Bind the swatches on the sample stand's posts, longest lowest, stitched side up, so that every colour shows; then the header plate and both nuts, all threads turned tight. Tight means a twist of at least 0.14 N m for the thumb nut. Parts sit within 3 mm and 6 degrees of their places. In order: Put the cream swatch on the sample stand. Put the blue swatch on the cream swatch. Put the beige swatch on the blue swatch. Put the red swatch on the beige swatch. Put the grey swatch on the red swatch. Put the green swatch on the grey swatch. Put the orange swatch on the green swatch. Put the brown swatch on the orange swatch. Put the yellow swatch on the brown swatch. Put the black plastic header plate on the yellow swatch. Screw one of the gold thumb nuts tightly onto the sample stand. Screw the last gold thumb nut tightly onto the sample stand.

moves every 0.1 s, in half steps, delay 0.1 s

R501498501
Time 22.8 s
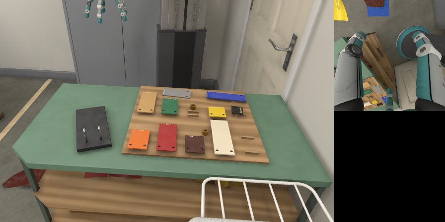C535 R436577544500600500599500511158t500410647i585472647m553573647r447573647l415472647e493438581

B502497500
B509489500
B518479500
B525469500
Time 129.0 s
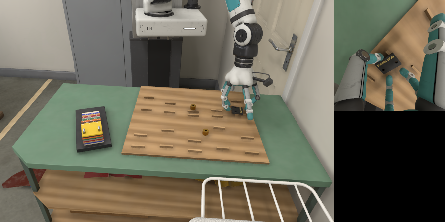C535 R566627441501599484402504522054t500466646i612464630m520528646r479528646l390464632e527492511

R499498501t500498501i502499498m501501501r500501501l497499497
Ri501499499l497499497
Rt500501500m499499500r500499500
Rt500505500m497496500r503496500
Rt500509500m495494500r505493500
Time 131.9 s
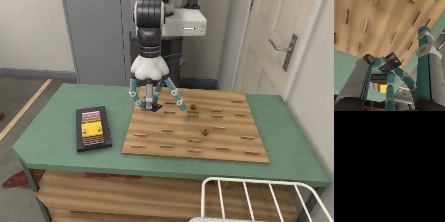C535 R486605410500600495449496414029t500477647i596469642m511519646r489519646l406470644e489491502

R384504453506436503500
R388508455504436502500
R405514464504438502500
R424516473503446503500
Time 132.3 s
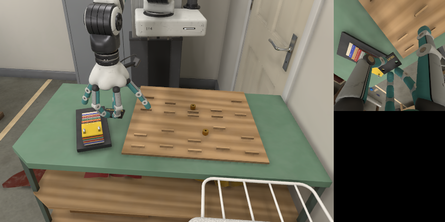C535 R460606400500600500496500400029t500477647i596469642m511519646r489519646l406470644e478504493

R450514482501460501500
R471510489500476500500
R487504495500490500500
hold
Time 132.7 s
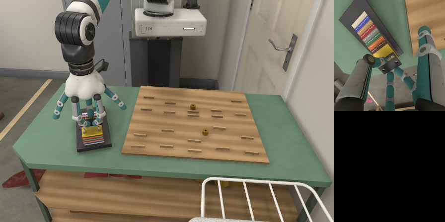C535 R448609395500600502527502404029t500477647i596469642m511519646r489519646l406470644e472514488

R500498503499500501500
hold
hold
hold
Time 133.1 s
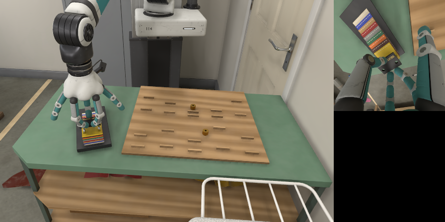C535 R447610395500600502529502404029t500477647i596469642m511519646r489519646l406470644e472515488

hold
R503498503
hold
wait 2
R500506503
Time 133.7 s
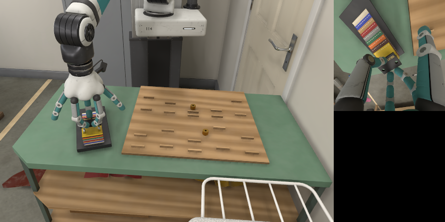C535 R447610395500600501528502404029t500477647i596469642m511519646r489519646l406470644e472515488

R500512503
R501512501
R501508501
R500506503
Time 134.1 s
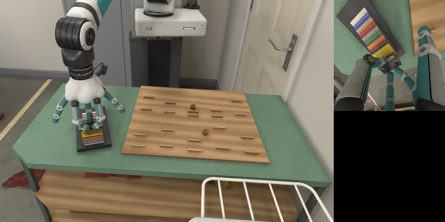C535 R448612395500600502528502404029t500477647i596469642m511519646r489519646l406470644e472516488

R500508503
R500510503
R499510501
R499510501
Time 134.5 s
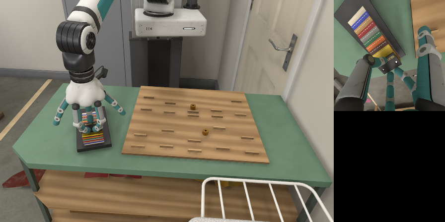C535 R447615395500600502528502404029t500477647i596469642m511519646r489519646l406470644e472516487

R500510503
hold
hold
hold
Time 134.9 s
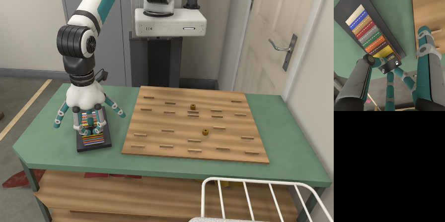C535 R447616395500600501528502404029t500477647i596469642m511519646r489519646l406470644e472518487

R501498501t500509495i501500499m498494497r502493497l498499499
Rt500502498i508498494m502499499r498498499l491497494
Rt500494499i513496490m506504500r494504500l486496490
Rt500491500i515495489m508507501r492507501
Ri510496491m507507501r493507501l491497492
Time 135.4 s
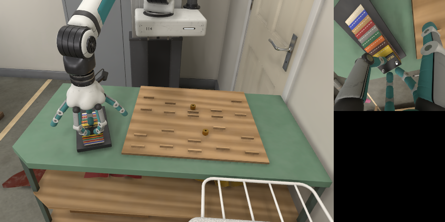C535 R448616395500600502528502404034t500474646i605466636m514521646r486520646l396466637e472518487

Rm503504500l493497494
Rt500499500r499501500
hold
R500492503i501500500
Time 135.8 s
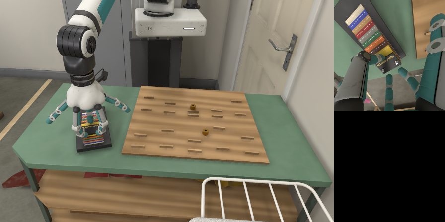C535 R448616395500600502528502404048t500468647i612463629m519526646r481526647l388463629e472518487

R500480503
R500468503
R500458503
R499460501
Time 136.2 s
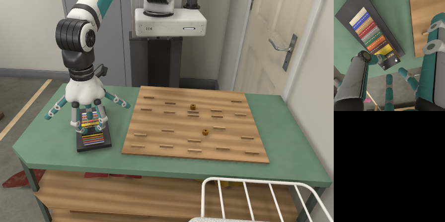C535 R447612395500600501528502404048t500468647i613463629m519526646r481526647l387463629e472516488

R500470503
R501484501
hold
hold
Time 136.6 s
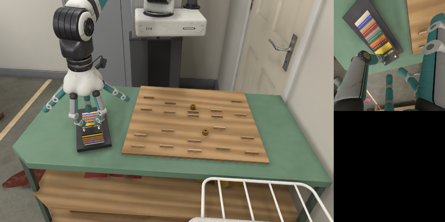C535 R448606395500600501528502404048t500468647i613463629m519526646r481526647l387463629e472513489

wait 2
Rt500492503i496501503m505507503r495507502l504502503
Rt500473506i488504510m516522506r484522505l512504510
Rt500454503i479507514m526536503r473537503l520507514
Rt500456497i478507513m528538497r472539497l522507513
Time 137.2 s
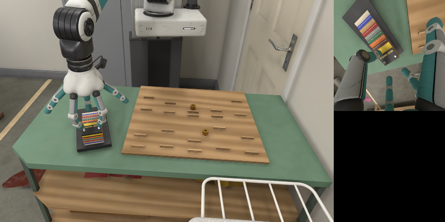C535 R448607395500600502528502404082t500450652i606466635m529540652r471539651l395466635e472513489

Rt500470494i484505508m520527494
Rt500485495i492503504
hold
hold
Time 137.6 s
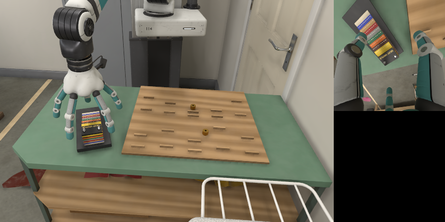C535 R448607395500600502528502404158t500411647i587472646m552572647r448571647l413472646e472513489

hold
R515494505500488500500t500505500i498501500m499499500r501499500l503501501
R535492508500472500500t500509501i495502500m497496500r503496500l506502501
R568492513499450499500t500511500i492502500m495493500r505494500l509503500
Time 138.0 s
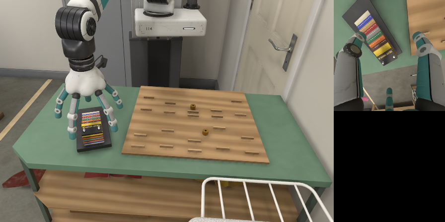C535 R450606395500600501535502406158t500413647i584473647m552572647r448571647l415472647e473513489

R594496518500430497500t500510500i491503500m494492500r506492500l510503500
R607496520501418499500t500508500i490503500m494492500r506492500l510503500
R611496521500410500500t500505500i490503500m494492500r506492500l510503500
R613496520499408499500t500504500i490503500m494491500r506491500l510503500
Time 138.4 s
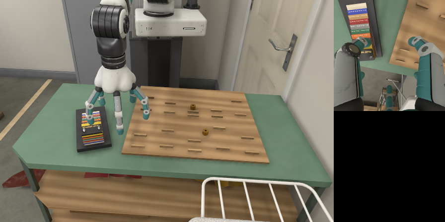C535 R471605398500600501579501439135t500425647i572477647m545562647r456561647l428476647e481506491

R613498520500408497500t500504500i490503500m494491500r506491500l510504500
R613500520500408497500t500506500i490503500m494491500r506491500l510504500
R611498521499408499500t500507500i489504500m493491500r506491500l510504500
R611498521500408500500t500508500i489504500m493491500r506491500l511503500
